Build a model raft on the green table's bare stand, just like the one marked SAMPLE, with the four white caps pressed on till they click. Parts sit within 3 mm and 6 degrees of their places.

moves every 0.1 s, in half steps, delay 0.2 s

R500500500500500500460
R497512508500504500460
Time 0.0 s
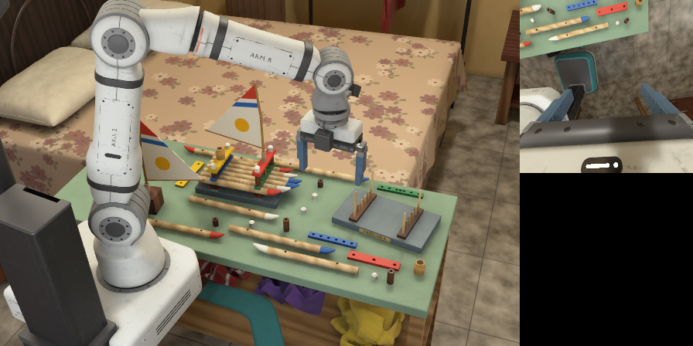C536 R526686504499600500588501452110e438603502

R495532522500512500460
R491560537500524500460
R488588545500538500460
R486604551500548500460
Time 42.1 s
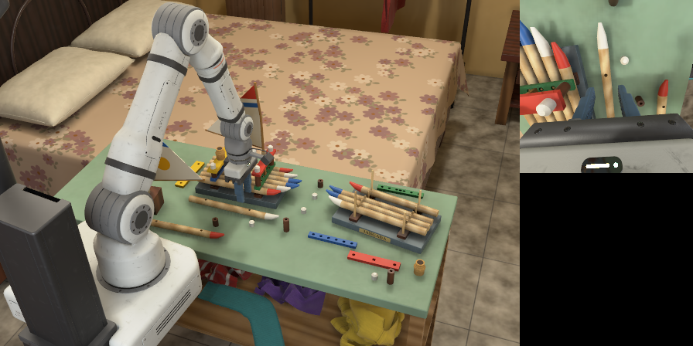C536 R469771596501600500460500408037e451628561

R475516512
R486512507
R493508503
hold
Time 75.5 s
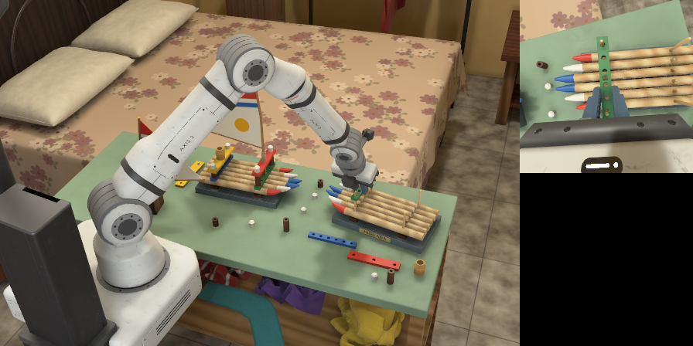C536 R555763584523590537585501447017e488639536

R500534500
R500518500
R500510500
R500508500
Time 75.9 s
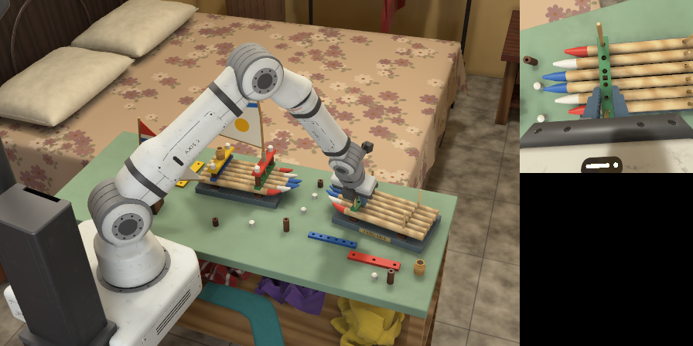C536 R555770584523590537585501447017e491643538

R500504500
hold
R499500498498500501500
hold
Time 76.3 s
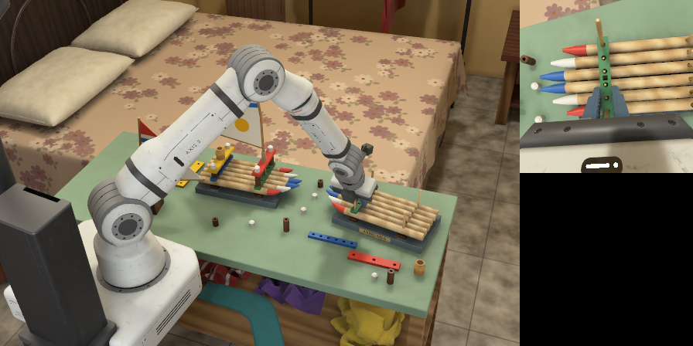C536 R555771584523590537585501447017e492644538

R500500500
hold
R500500500500500500510
hold
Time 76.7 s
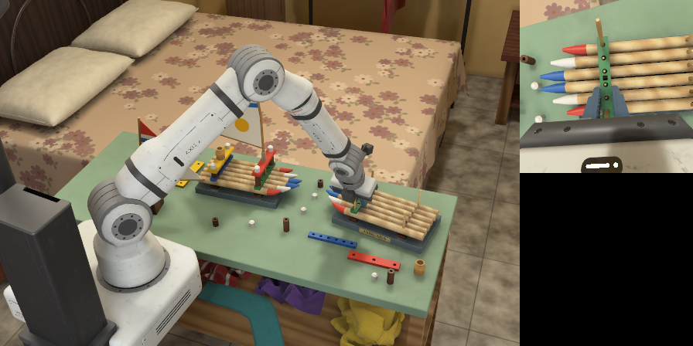C536 R555771584522590537585501447017e492644538

hold
hold
R499496498
R497480493
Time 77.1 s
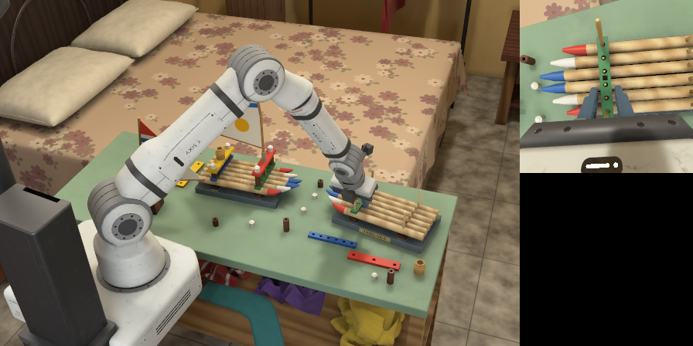C536 R555771584522590537585501447027e492644538

R493464490
R496456502498496501500
R501456517495492503507
R491460528491488504500
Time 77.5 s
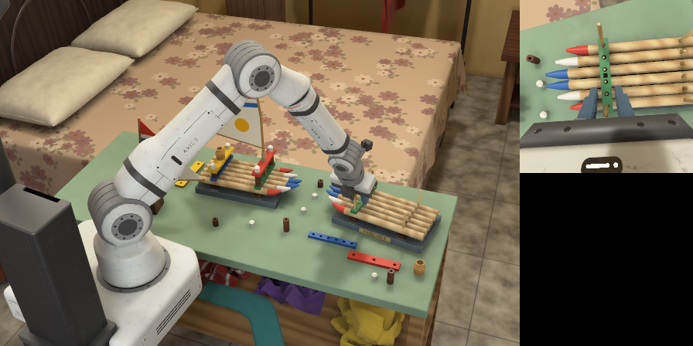C536 R554765583522590537585501448027e489640537

R472464529487484506500
R441476516484484508500
R415492498480484509500
R391508478478484510500
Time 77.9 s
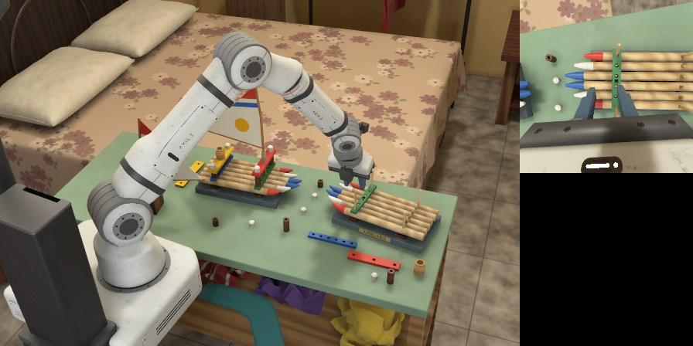C536 R548758588514594530590500457034e483635539

R378516466476484509500
R375520459474484510500
R377524458476484509500
R394530461477488508500
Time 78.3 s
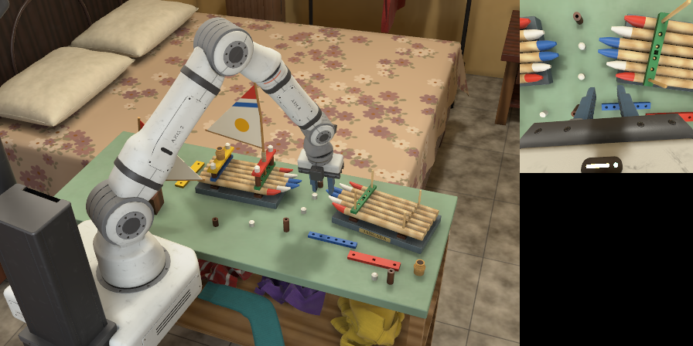C536 R520761581504599511595499470034e474628542

R418534470483490506500
R449534482489494505500
R474532492495496503500
R489524496
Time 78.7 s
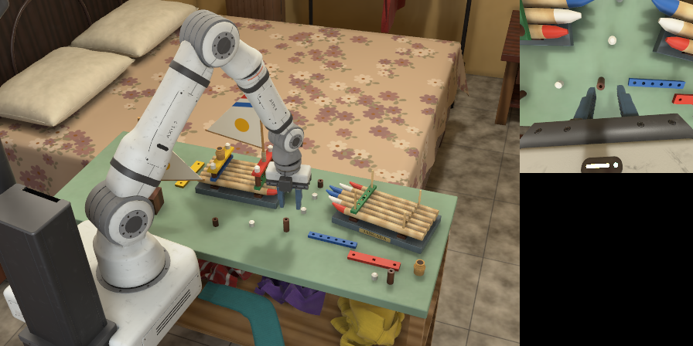C536 R505767575501600501597500476034e470627546

R497514499
R500506500
hold
R500500500
